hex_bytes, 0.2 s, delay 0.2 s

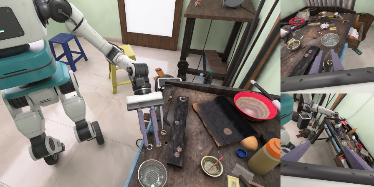R -478 290 292, 82 50 28, 52 -42 -74, 128. L 21 497 278, 15 57 -81, -98 -1 -19, 27. Camera 553, -2 69 72, 100 4 0

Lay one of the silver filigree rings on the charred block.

8008008008008008000007908027C18CA7EB757CA4
